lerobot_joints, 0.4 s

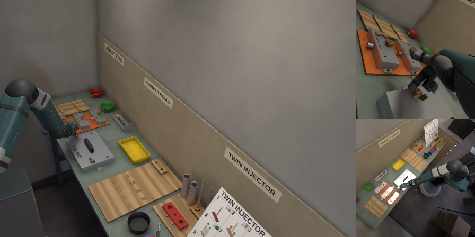R joints 42 50 105 -29 5, 543 -417 54, 26 -17 -95, 66 -69 30, 0, tips 52 87 90, 16 53 126, 6 44 75. Torso joints 628. Base. Camera -711 -75 1069, 63 -53 -57, -58 -81 12
{"j1.pos": 42.5, "j2.pos": 49.6, "j3.pos": 105.4, "j4.pos": -29.5, "j5.pos": 5.0, "grip.pos": 0, "thumb_x.pos": 52.1, "thumb_y.pos": 86.9, "thumb_z.pos": 90.2, "index_x.pos": 16.1, "index_y.pos": 53.3, "index_z.pos": 125.9, "middle_x.pos": 6.1, "middle_y.pos": 43.6, "middle_z.pos": 74.6, "t1.pos": 628.4, "forward.pos": 0.0, "left.pos": 0.0, "turn_left.pos": 0.0}

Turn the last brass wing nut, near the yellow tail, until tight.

{"j1.pos": 45.1, "j2.pos": 51.4, "j3.pos": 100.9, "j4.pos": -26.8, "j5.pos": 4.9, "grip.pos": 0, "thumb_x.pos": 31.1, "thumb_y.pos": 45.9, "thumb_z.pos": 80.2, "index_x.pos": 11.8, "index_y.pos": 50.0, "index_z.pos": 124.5, "middle_x.pos": 6.0, "middle_y.pos": 43.7, "middle_z.pos": 75.1, "t1.pos": 628.4, "forward.pos": 0.0, "left.pos": 0.0, "turn_left.pos": 0.0}
